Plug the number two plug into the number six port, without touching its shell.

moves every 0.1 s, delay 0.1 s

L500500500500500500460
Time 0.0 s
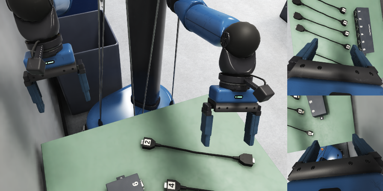C551 R453618341510595472405501469094e437594430 L546632322497581441401491492094e528604432

L496502502501504498500
L491505506503510496500
L485509510506516494500
L480512512507521492500
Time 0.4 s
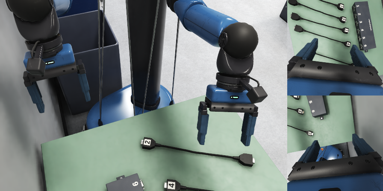C551 R453618341510595472405501469094e437594430 L544633324495583444400495503087e528604432

L478513513507524491500
L478513513507525492500
L478514513507525493500
L478514513507525494500
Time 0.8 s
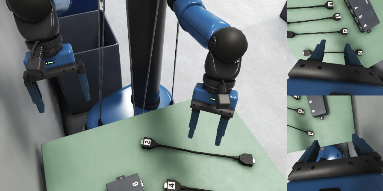C551 R453618341510595472405501469094e437594430 L534639330488589457408506538054e529604432

L479514513506526495500
L479515513505527496500
L479516513505526497500
L480515512505526497500
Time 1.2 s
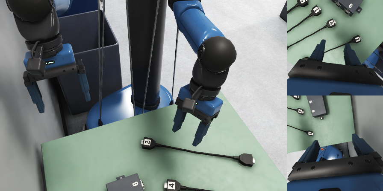C551 R453618341510595472405501469094e437594430 L525646335481594471431508572054e529604431

L480516512504527498500
L480517512504527500500
L481517511503527501500
L482518510503526501500
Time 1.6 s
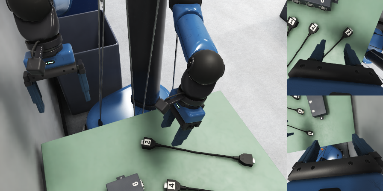C551 R453618341510595472405501469094e437594430 L516653341474596486466504594054e529604429

L483520510502526502500
L484520508502527503500
L487519507502523503500
L491517505501517503500
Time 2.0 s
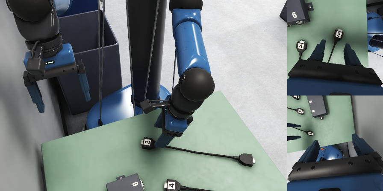C551 R453618341510595472405501469094e437594430 L509662345469595501506500600054e529604425

L495511503500510502500
L498504501
hold
hold
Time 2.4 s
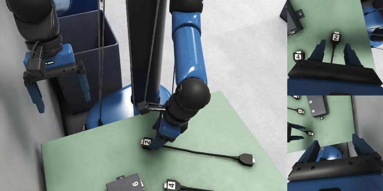C551 R453618341510595472405501469094e437594430 L507667346467594506518500598054e529604422

L495509502
L490519503
L489521503
L492518501500499500500
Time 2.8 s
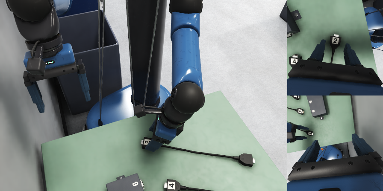C551 R453618341510595472405501469094e437594430 L504672347467594506518500598054e529604422

L495513501
L497508501500500500500
hold
L500501500
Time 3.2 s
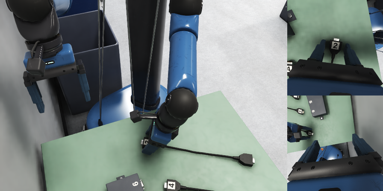C551 R453618341510595472405501469094e437594430 L502677347467594506517500598054e529604421

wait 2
L500499500500500500460
L500499501500500500460
L500500501500500500460
hold
L500500500500500500460
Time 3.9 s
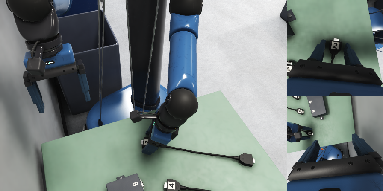C551 R453618341510595472405501469094e437594430 L502677347467594506517500598048e529604421

L500500500500500500466
L500498499
L501492497500498500500
L501484493500496500500
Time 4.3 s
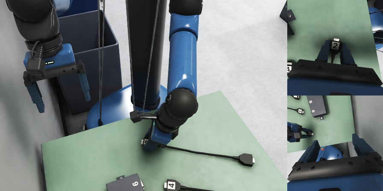C551 R453618341510595472405501469094e437594430 L502677347467594506517500598032e529604421

L503481484500491499500
L506482475500485499500
L507487469500482499500
L507493465500482500500
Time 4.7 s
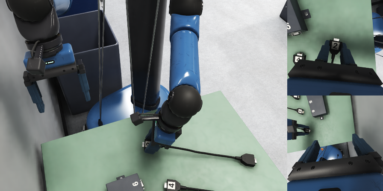C551 R453618341510595472405501469094e437594430 L503670340467595501503500600032e529603418

L506499464500482500500
L505503465499482500500
L503507470499485500500
L501510477499488501500
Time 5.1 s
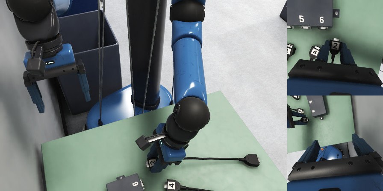C551 R453618341510595472405501469094e437594430 L506669324468595492476500597032e528602408

L499511485500493501500
L497510491500497500500
L497506496
hold
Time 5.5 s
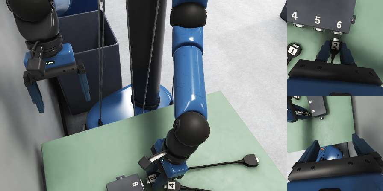C551 R453618341510595472405501469094e437594430 L505674317468594489464499593032e528600401

hold
hold
L499500500
L497501500
L496500499
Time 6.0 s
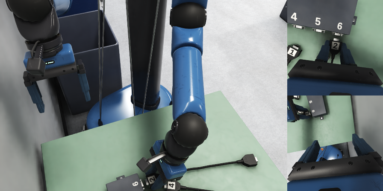C551 R453618341510595472405501469094e437594430 L505674317469594488464500593032e528600401

L496499499
L496499499499501500500
L496500499
L496500499
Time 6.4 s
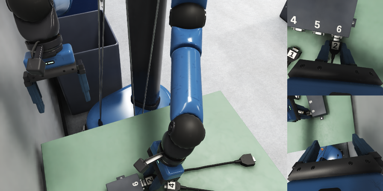C551 R453618341510595472405501469094e437594430 L503674316469594488465500594032e527600400

L495500499500500501500
L493500498
R499500500 L491499497
L490500497499500502500
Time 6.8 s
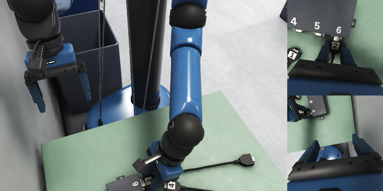C551 R453618341510595472405501469094e437594430 L503674316469594488465500594032e527600400

L488500496
L487499496
L487499496
hold
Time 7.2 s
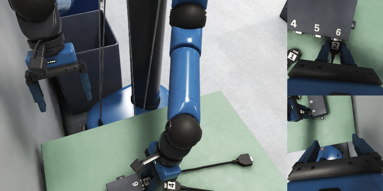C551 R454618341510595471405501469094e437594430 L502674315469594488464501593032e527600400

hold
hold
L491500497
R496501499 L495500498500501502500
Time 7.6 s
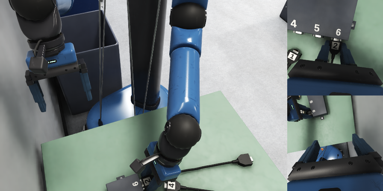C551 R454618341510595471405501469094e437594430 L502674315470595488464501593032e527600400

L498500500500501501500
L501500501500500500500
L501500502
L502500502
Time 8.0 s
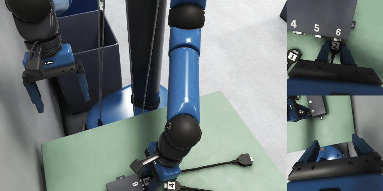C551 R452618341510595472405501469094e437594430 L502674315470595488465501594032e527600400

hold
R501499501
hold
L500499500500500500500
hold
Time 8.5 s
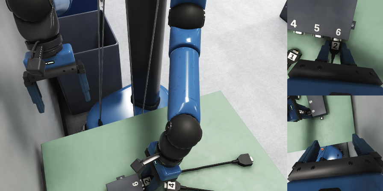C551 R453618341511595472405501468094e437594430 L502674315469594488465501594032e527600400

hold
hold
L500499500500500500519
hold
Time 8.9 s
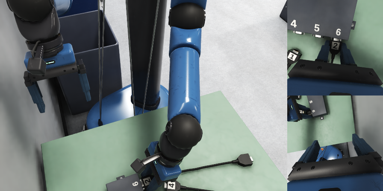C551 R453618341511595472405501468094e437594430 L502674315469594488465501594032e527600400

hold
hold
L500500501
R500500500
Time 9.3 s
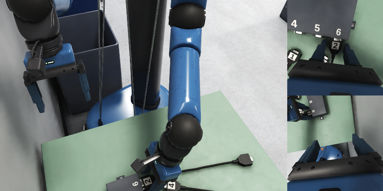C551 R453618341510595472405501469094e437594430 L502674315469594488465501594051e527600400

hold
L502493501501500499500
L503485502
L505474502
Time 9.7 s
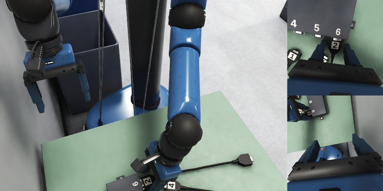C551 R453618341510595472405501469094e437594430 L502673316469594488465500594051e527600400

L506464503
L510456504
L514452506
L516458506
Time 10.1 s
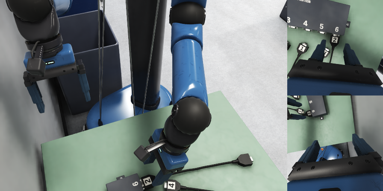C551 R453618341511595472405501469094e437594430 L505658317470595488465500594051e528601404

L515467505
L509481503
L503493501
hold
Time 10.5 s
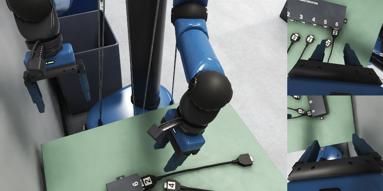C551 R453618341510595472405501469094e437594430 L511644319470595488465500594051e529601405

hold
hold
hold
hold
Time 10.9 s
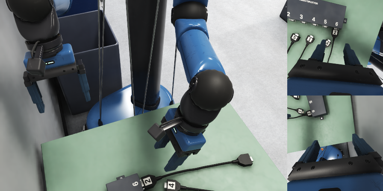C551 R453618341510595472405501469094e437594430 L511644319470595488465500594051e529601405

hold
hold
hold
hold
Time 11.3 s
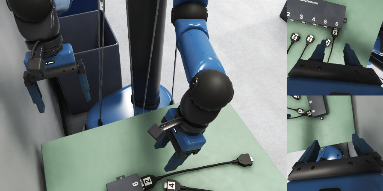C551 R453618341510595472405501469094e437594430 L511644319470595488465500594051e529601405

done
